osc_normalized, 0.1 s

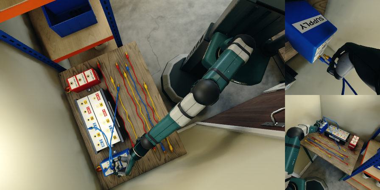R 824 -310 151, 54 -83 -13, 83 55 -11, 0, tips 18 37 105, 18 58 108, 7 45 63. Base. Camera 522 -269 1032, -11 -6 -99, -42 91 -1

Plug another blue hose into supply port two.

[-0.009, 0.000, -0.015, 0.012, 0.005, 0.002, 1.00, 0.000, 0.000, 0.000, 0.000, 0.000, 0.000, 0.000, 0.000, 0.000, 0.000, 0.000, 0.000]
